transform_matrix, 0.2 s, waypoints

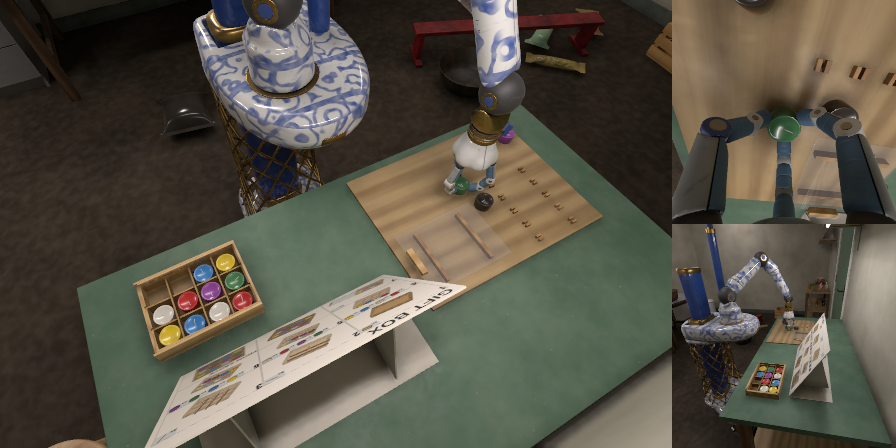R 413 266 810, 1 -1 -100, 94 -35 1, 33, tips 0 -24 146, 21 12 146, -21 12 146. Base. Camera 754 -242 1511, -46 25 -85, 47 88 0
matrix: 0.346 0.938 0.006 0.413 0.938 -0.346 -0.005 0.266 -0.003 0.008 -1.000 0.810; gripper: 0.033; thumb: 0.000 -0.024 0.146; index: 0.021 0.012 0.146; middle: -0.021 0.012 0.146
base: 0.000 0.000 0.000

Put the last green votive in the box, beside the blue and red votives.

matrix: 0.346 0.938 0.006 0.413 0.938 -0.346 -0.006 0.264 -0.003 0.008 -1.000 0.823; gripper: 0.018; thumb: 0.000 -0.013 0.142; index: 0.006 0.004 0.139; middle: -0.007 0.004 0.139
